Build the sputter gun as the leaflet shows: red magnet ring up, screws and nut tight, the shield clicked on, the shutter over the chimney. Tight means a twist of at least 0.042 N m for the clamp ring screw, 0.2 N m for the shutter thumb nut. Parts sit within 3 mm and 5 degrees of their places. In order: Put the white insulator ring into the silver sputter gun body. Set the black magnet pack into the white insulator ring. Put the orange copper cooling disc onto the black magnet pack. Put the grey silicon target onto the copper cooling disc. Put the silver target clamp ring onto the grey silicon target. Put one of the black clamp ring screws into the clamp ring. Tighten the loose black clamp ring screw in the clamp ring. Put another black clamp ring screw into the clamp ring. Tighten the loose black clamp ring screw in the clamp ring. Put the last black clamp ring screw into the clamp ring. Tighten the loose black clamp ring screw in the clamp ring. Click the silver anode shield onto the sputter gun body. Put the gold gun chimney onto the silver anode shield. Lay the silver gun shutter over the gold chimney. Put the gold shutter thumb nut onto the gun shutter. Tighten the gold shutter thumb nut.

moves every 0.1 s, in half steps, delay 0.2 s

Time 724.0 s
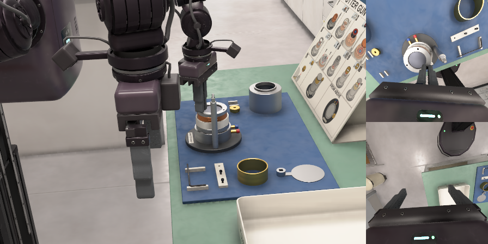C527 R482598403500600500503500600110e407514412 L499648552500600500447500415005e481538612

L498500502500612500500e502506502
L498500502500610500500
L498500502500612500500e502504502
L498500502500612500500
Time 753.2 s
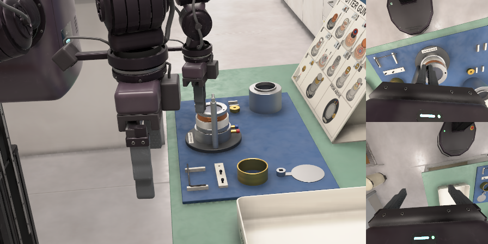C527 R482598403500600500503500600110e407514412 L498649552500600500526500596005e482553619

L498500502500548500500e501488496
L498500502500592500500
L498500502500612498500
L498500500500614498500e500482492
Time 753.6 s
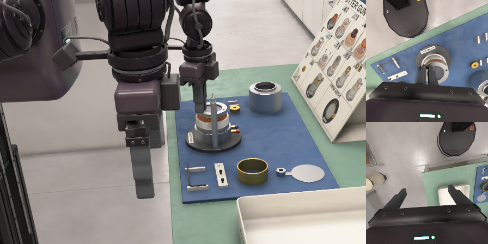C527 R482598403500600500503500600110e407514412 L498649552500600500551500586005e482552619

L498500500500614500500
L498500500500614500500e501480487
L498500500500614500500
L496500501500614498500
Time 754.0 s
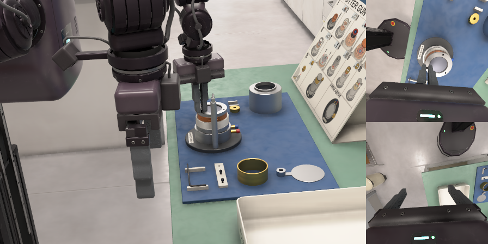C527 R482598403500600500503500600110e407515412 L499649552500600500599500516005e482549618

L496500501500614498500e500480490
L496500501500614500500
L496500501500616500500
L496500501500616500500e499480488
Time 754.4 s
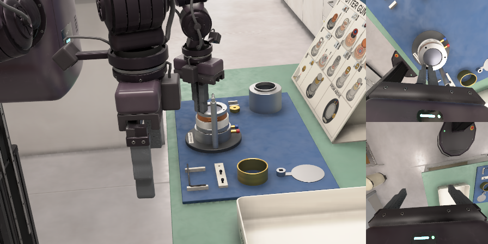C527 R482598403500600500503500600110e407514412 L499649552500600500575500434005e481544616

L496500501500614500500
L496500501500614500500e501496496
L497500503500614500500
L497500503500614500500
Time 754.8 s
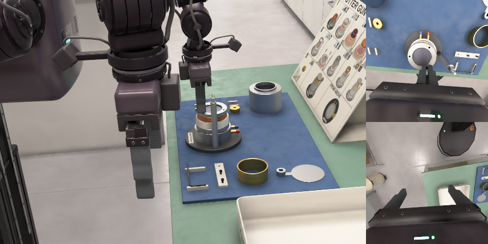C527 R482598403500600500503500600110e407514412 L499649552500600500496500400005e481540613

L497500503500616500500e502504502
L497500503500616500500
L496500501500616500500e502502498
L498500500500614500500e502506500
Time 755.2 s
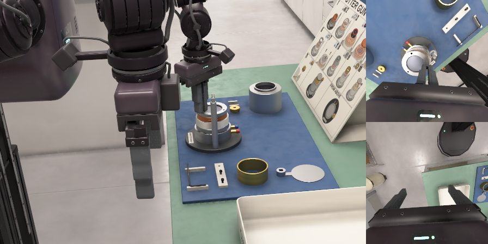C527 R482598402500600500503500600110e407514412 L498649552500600500420500440005e481539613

L498500500500614500500
L496500501500614500500e502504500
L497500503500616500500
L497500503500616500500
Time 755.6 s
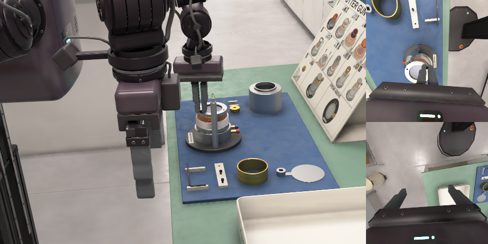C527 R482598403500600500503500600110e407514412 L499649552500600500403500524005e481539613

L497500503500614500500
L498500502500606500500
L498500502500566500500
L498500502500524500500
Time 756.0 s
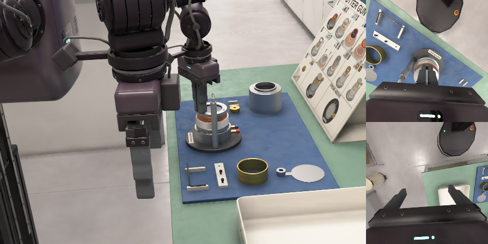C527 R482598403500600500503500600110e407514412 L498649552500600500456500590005e481537612

hold
hold
L498500502500500500511
hold
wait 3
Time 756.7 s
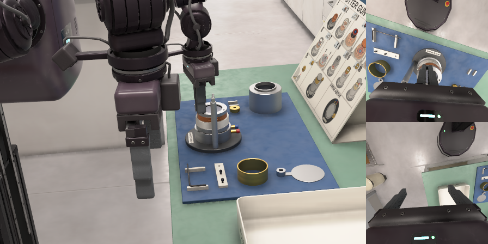C527 R482598403500600500503500600110e407514412 L498649552500600500475500597005e481536611

hold
L498496502500498500500
L498490500500490500500
L495484497500482498500
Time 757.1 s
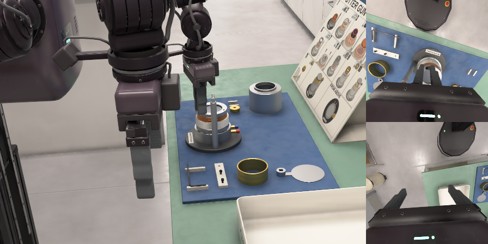C527 R482598403500600500503500600110e407514412 L498649552500600500475500597016e481536611

L489484486500480498500
L479488470500476500500
L468498448500456502500
L461506429500430500500
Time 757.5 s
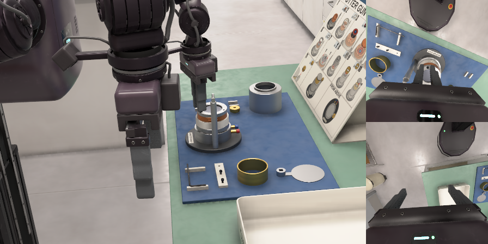C527 R482598403500600500503500600110e407514412 L498647551500600500466500594016e480535611

L470512421500414500500
L486516419498406500500e535534427
L516518425500402498500e530534432
L540518432500404498500e525540439
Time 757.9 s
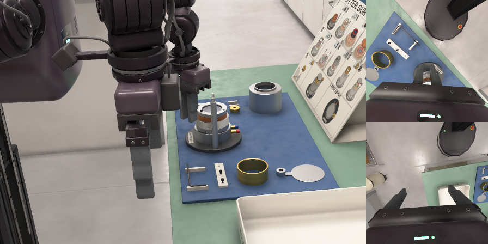C527 R482598402500600500503500600110e407514412 L491647536500600500424500565016e487539599

L555522443498412500500e519542449
L559528454498424500500
L548536467500444498500
L532542478500462498500
